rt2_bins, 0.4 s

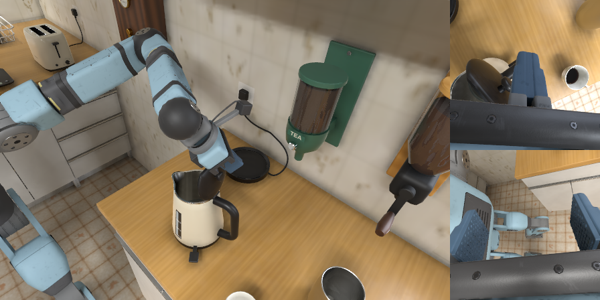R 460 -23 475, -27 84 -47, 95 15 -27, 94. L 544 591 327, 33 52 -79, 85 -53 0, 0. Camera 818 259 752, -50 55 -67, 72 69 4

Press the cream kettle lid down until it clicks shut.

0 128 128 128 128 128 128 0 95 121 107 124 132 124 255
